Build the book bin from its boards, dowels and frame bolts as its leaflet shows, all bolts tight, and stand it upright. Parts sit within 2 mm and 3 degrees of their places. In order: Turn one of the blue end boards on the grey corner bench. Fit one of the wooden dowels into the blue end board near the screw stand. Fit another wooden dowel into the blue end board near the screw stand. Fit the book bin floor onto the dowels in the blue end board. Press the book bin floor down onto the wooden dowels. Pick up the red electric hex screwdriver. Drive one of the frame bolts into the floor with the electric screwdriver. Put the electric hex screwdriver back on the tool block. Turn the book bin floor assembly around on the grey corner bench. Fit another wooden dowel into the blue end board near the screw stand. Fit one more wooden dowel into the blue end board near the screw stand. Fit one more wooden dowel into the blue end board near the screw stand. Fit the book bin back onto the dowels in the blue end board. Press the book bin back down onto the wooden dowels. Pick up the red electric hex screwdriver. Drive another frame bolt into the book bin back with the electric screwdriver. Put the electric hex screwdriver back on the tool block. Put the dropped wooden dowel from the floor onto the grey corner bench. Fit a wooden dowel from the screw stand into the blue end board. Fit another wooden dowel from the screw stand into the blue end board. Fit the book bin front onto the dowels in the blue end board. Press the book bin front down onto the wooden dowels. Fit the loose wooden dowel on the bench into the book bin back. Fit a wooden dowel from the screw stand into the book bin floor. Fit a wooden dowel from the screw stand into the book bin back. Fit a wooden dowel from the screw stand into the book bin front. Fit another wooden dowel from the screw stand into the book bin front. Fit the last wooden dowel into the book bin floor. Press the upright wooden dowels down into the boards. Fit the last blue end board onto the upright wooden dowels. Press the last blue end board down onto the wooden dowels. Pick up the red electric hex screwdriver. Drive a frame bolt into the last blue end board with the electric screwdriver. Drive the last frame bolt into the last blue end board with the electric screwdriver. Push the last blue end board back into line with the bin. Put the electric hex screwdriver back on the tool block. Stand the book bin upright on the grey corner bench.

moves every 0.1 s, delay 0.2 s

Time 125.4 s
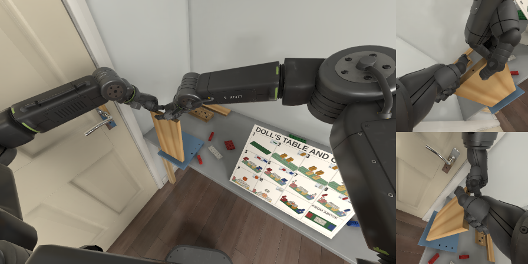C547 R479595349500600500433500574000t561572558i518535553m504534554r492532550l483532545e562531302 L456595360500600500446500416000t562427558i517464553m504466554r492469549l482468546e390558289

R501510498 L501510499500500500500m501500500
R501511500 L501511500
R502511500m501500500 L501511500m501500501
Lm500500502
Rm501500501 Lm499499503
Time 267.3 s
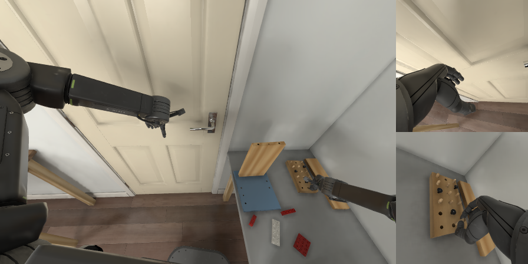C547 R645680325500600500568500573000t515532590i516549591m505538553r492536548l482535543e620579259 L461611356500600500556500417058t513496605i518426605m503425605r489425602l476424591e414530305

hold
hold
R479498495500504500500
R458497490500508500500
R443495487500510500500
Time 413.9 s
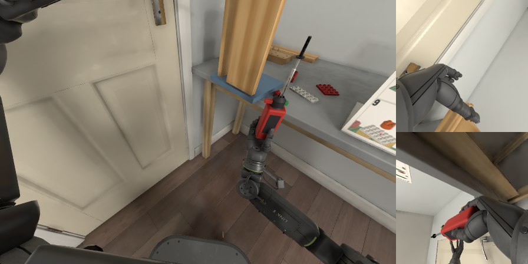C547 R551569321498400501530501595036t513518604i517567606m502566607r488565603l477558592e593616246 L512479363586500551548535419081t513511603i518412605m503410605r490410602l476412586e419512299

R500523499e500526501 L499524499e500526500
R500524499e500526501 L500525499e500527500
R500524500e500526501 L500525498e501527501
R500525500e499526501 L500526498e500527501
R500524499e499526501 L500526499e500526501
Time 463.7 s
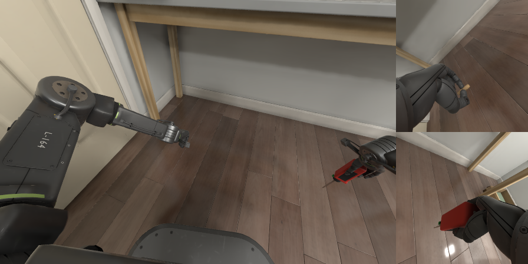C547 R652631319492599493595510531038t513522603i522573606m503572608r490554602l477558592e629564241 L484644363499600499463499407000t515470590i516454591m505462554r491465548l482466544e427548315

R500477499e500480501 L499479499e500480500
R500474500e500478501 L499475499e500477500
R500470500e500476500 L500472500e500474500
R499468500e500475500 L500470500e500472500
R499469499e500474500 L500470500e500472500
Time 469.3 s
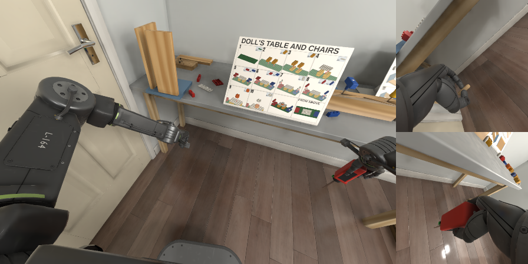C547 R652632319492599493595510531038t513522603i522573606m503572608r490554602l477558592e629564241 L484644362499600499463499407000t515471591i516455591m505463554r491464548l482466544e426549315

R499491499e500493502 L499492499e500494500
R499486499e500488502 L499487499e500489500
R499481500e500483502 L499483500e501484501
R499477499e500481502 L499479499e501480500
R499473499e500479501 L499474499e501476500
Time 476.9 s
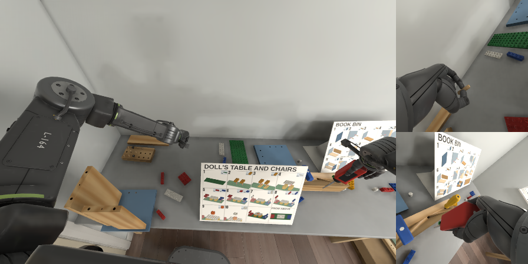C547 R652632318492599493594510531038t513522603i522573606m503572608r490554602l477558592e629564239 L484644362499600499463499407000t514470590i516454591m505463554r491464548l482466544e426549313

hold
hold
hold
hold
hold
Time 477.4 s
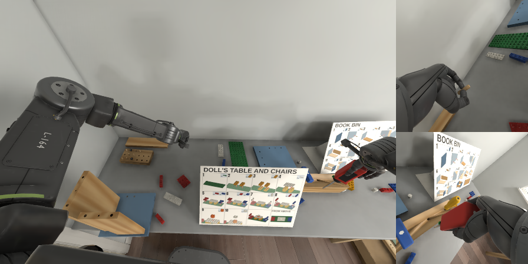C547 R652632318492599493595510531038t513522603i522573606m503572608r490554602l477558592e629564240 L484644362499600499463499407000t514470590i516454591m505463554r491464548l482466544e426549314

R498496502e499501502 L492518500e492522498
R498494503 L484535499e482544493
R498492504500499499500 L478548499e479558489
R497492505 L475552500e483561486
R498492505 L474553501501499499500
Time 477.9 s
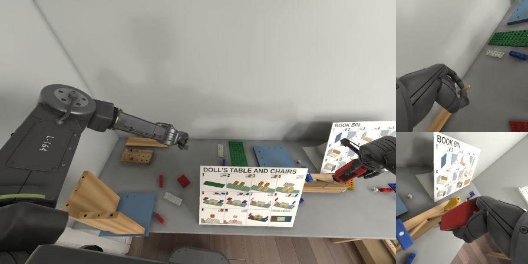C547 R652632319492599493595510531038t513522603i522573606m503572608r490554602l477558592e628565241 L482649362499600499463499407000t514470590i516454591m505462554r491464548l482466544e423555313

R499493505500499500500 L475553501t501496499
R499493506 L475553500
R498494507 L477552500
R498495508 L477551500
R497497509501499499500 L479548500
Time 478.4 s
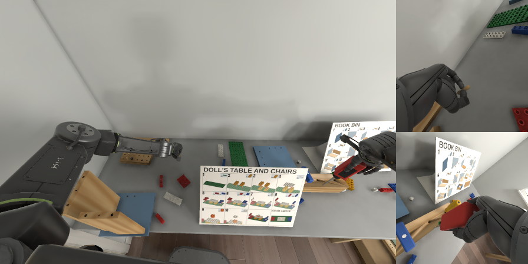C547 R652629322493599492594509533038t513522603i522573606m503572608r490554602l477558592e629565243 L472672363500600499464499407000t514470591i516455591m505462554r491464548l482466544e420577308

R498497510 L484539499
R498498511 L490528499
R498498511 L496517499
R498498510 L498510499
L499505499
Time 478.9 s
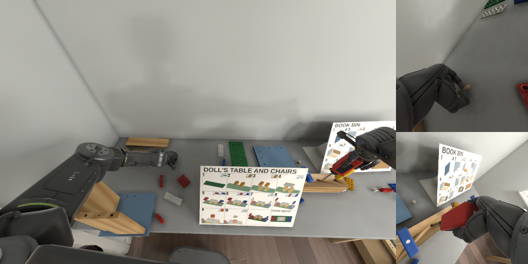C547 R652628326493600493594509533038t513522603i522573606m503572608r490554602l477558592e628567246 L465691363500600499464499407000t515470591i516454592m505462554r491464548l482466544e425591303

R498497502
hold
hold
hold
hold
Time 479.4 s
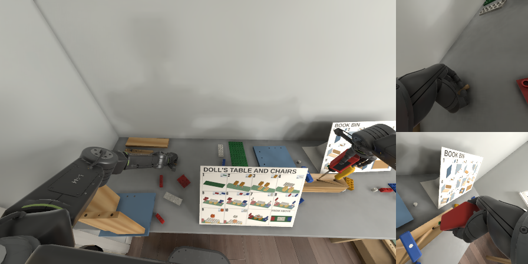C547 R651628329494600493594509534038t513522603i522573606m503572608r490554602l477558592e626568249 L464694364500600500464500407000t515470591i516454591m505462554r491464548l482466544e426594302

hold
hold
hold
R498501498 L499501498
R498505498499500500500 L499502497501499500500
R498507498 L499503497
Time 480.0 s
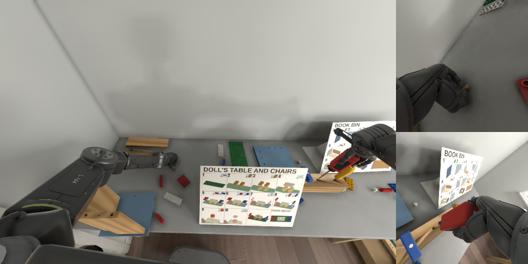C547 R651629329494600493594508534038t513522603i522573606m503572608r490554602l477558592e626568249 L464694364500600500464500407000t515470590i516455591m505462554r491464548l482466544e426594302

R498507499
R498507499
R498508499
R499505499
hold
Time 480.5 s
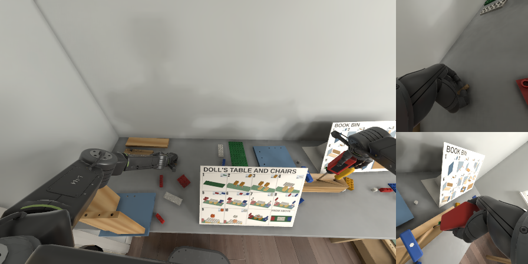C547 R651632329493599492594509533038t513522603i522573606m503572608r490554602l477558592e626569250 L464694364500600501465501407000t515469590i516454591m505463554r491464548l482466544e426595302

hold
hold
R498507499 Lt501498499i500503498
R498515499 Lt500499500i500501500
R498523499 Lt500501500i500499500
R499524500 Lt500501500
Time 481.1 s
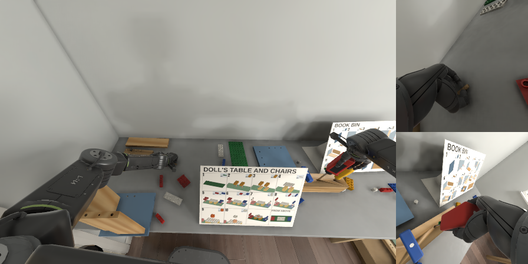C547 R651634329493599492594509533038t513522603i522573606m503572608r490554602l477558592e626570250 L464694364500600501465501406000t515469590i516454591m505463554r491464548l482466544e426595302

R499523500 Lt500502500i500498500
R499519499 Lt500503501i500497501
R498514499 Lt500507501i499492501m500500501r500500501l500500501
R498509499 Lt500509503i498490502m500501504r500501504
Lt500510503i498489502m500501506l500501504
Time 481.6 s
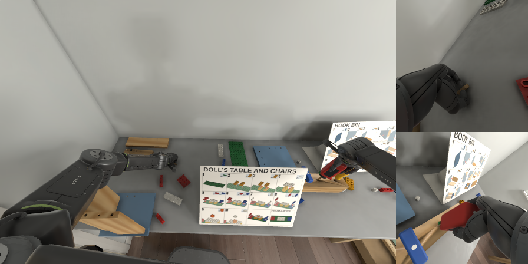C547 R651645329493599492594509533038t513522603i522574606m503572608r490554602l477558592e624574253 L464694364500600501465501407000t514471589i516453590m505463554r491464548l482466544e426595301

R499500499 Lt500508502i498491502m500501506r500500503
Lt500507502i498493502m500500504r500500503
Lt500502501i499497501m500500503r500501504l500501503
Lt500499500i500501500r500501503
R498499499t503518494i498488500 Lt500496499i500504499m500500498r500500499l501500500
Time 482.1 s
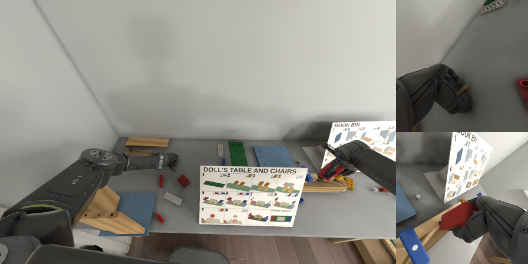C547 R651648329493599492594509533038t513522603i522574606m503572608r490554602l477558592e623575253 L464694364500600501464501407013t514479590i514443591m505464561r491465553l482467548e426595302

R499499500t501506498i499496500m501500500 L498500498l501499498
Rt500499500i500501500m500501500r500501500 L499497498
R500498500t500499500i500501500m500502500r500502500l500502500 L499491499t500498500i500502500m500500497r500500498l501500498
Rt500499500i500502500m500503500r500503500l500503500 L499485500t500498500i500502500r500500498l500500498e494486507
R500498499t500499500i500502501m500504500r500503500l500504500 L499477499m500500497r500500498
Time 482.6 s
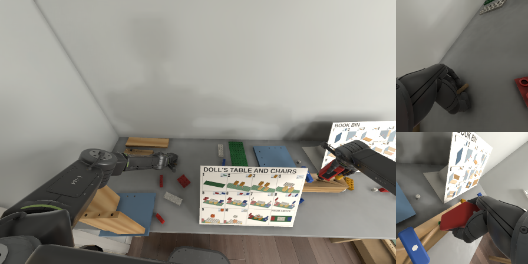C547 R651648329493599492594509533040t513520603i522574606m503572608r490554602l477558592e623575253 L464694363500600500464500407008t514475589i515446590m506464560r492465553l482467548e425595301

R501498499t500494500i499507500m500506499r500507500l500508500 L499473499t500502501i499497502m500500505r500500502l500500503
R501497500t500480500i498509499m500509498r500515500l500514500 L499479498r500500502
Rt500473499i496512496m501509498r500522500l500518498
Rt500482501i496508498m501505499r500519500 Lr500500502
R499498499t500493501i497504499m501501500r499513500l500507497 Ll500500501
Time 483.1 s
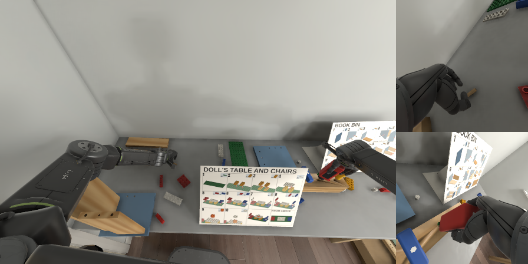C547 R652647329493599492594509533055t513512604i522582606m503579607r490562602l477568592e623575253 L464685363500600501465501407008t514475590i515445591m506464561r492466553l482467548e420587304

Rt500502501m500499500l500504498
Lr500501501
R499495499 L499493498
R499483499i500498501 L499474496502501499500
R498471499i500497501 L499455493503502498500
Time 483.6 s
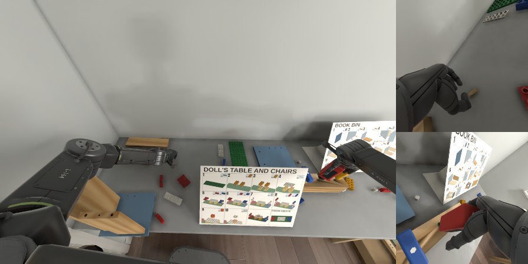C547 R652647329493599492594509533077t513496605i518589604m503583606r489582602l477580590e624575253 L464685363500600500464500407010t514476590i514444592m506464563r492466555l482467550e420587304

R496463499500499500500i500496501 L500442492504502498500
R493462499500497500500i500496501 L500438490504502498500e469460496
R487464501501493500500i500497500 L500437490504502497500
R483470502501491500500i500498500 L500438490503503497500
R483478502501491500500 L500438491503503497500
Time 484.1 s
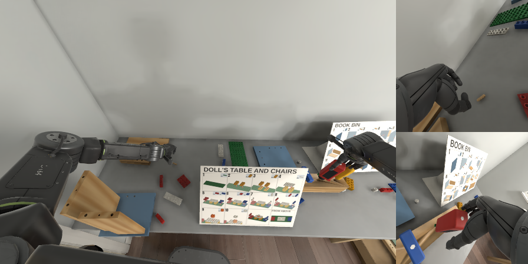C547 R652636329494599492593509535075t513496605i518585606m503583606r489583602l477580590e626570251 L465667361502600505463505407010t514476590i514444592m506464563r492467556l482467550e409576302

R485486502501492500500 L501438491503503498500e479463490
R487490501501493500500 L500437491503502498500e480464488
R488492501501493500500 L500437491503502498500e483465488
R488492501501493500500e501498499 L500437490503503498500e483467485
R488492502501494500500 L500438490503503497500e485470484
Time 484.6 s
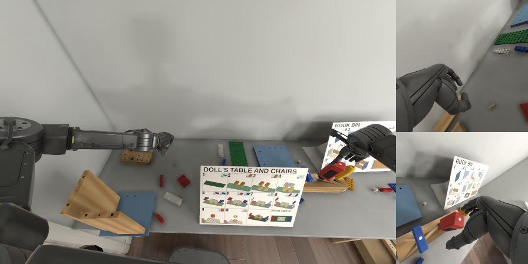C547 R645627331495600493588508546074t513496605i518583606m503583606r489583602l477581589e628567247 L465640358505599511460512409010t514476590i514444592m506464563r492467556l482467550e398560298

R488492501501494500500 L500438490504503497500e485473482
R487492501501494500500 L500437491504503497500e487473482
R487493501501493499500 L501437491504502498500
R487493502501493499500 L501437491503502498500
R488493502501493500500 L501437490503502498500
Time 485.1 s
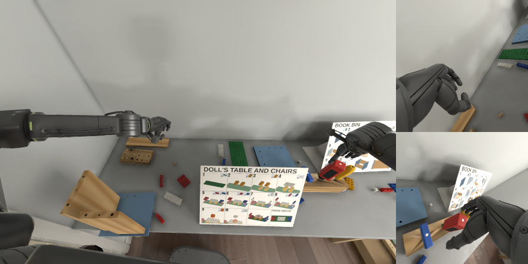C547 R640624332496600494584507555074t513496605i518583606m503583606r489583602l477581589e628565246 L466612354510598516457519412010t514476590i514444592m506464563r492467556l482467550e390547290

R488492501501493500500 L500437490503503498500
R487492501501493500500 L500437490504503498500e493481483
R487492501501493500500 L500438491504503498500
R487492501501494500500 L500438491504503497500
R488493501501494500500 L501438491504502497500
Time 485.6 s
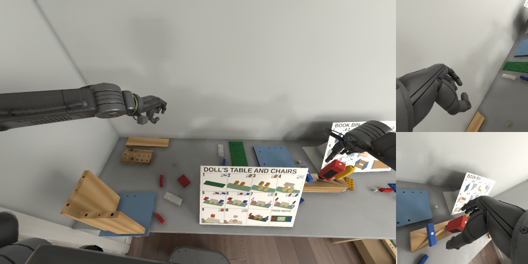C547 R635621333497600495577505563074t513496605i518583606m503583606r489583602l477581589e628565245 L466585351513597521454525415010t514476590i514444592m506464563r492467556l482467550e386539282

R488493501501494500500 L500438491504502498500
R488493501501493500500 L501437490504502498500e500483491
R487492501501493500500 L501437490503503498500e501482492
R487492501501493500500 L501437490503503498500e503481493
R487492502501493500500 L500438491504503498500e504482495
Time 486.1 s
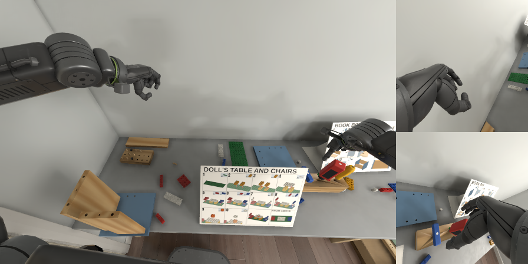C547 R630618334498600496572504570074t513496605i518583606m503583606r489583602l477581589e629564244 L467561348517595526453531418010t514476590i514444592m506464563r492467556l482467550e384532276

R488493502501493500500 L500438491504502497500e505482496
R487493501501493500500 L500438491504502497500e507481497
R487493501501493500500 L500438490504502497500
R488493501501493500500 L500438490504503498500
R488492501501493500500 L500438490504503498500
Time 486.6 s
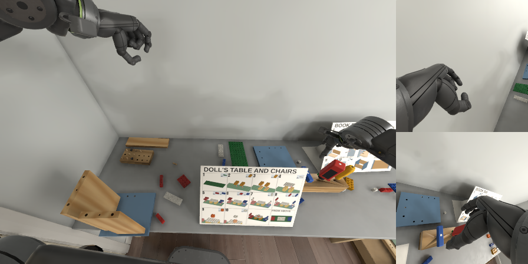C547 R625615335499600497563503578074t513496605i518583606m503583606r489583602l477581589e629563244 L467531344521593531451538422010t514476590i514444592m506464563r492467556l482467550e386524274

R488492501501494500500 L500438491504502498500e513477500
R487492501501494499500 L500438491505502497500e514476499
R487492501501494499500 L500438490505502498500e516475499
R487493501501493500500 L501438490505502498500e518476500
R488493501501493500500 L501438490504502498500e521475501
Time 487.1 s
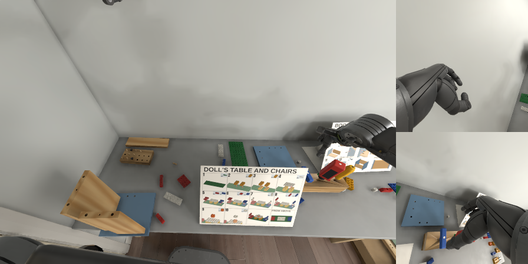C547 R619612336499600498555502584074t513496605i518583606m503583606r489583602l477581589e629563244 L468504341526590535449544426010t514476590i514444592m506464563r492467556l482467550e391515274

R489493501501494500500 L501445491504502498500e520477501
R493495501501496500500 L500463494
hold
L498495498501500499500
L498499499
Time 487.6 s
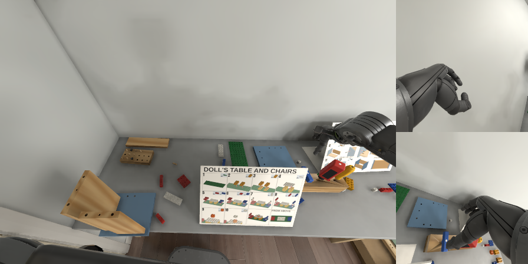C547 R615610337500600500547500588074t513496605i518583606m503583606r489583602l477581589e629562244 L468480338529587539448549430010t514476590i514444592m506464563r492467556l482467550e399505274

hold
hold
hold
R500500498 L499500498
hold
L498500497
